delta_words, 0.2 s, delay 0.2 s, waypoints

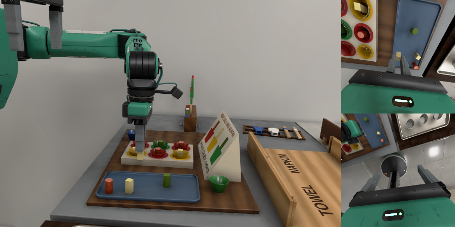R -246 20 565, 0 100 0, -18 0 -98, 110. L -69 278 729, 0 100 -1, -6 -1 -100, 14. Base. Camera 386, 1 25 97, 100 -4 0

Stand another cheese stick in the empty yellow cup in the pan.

R right 0 tipaway 0 L left 16 down 2 away 96 tipaway 0 close 2 B501500500
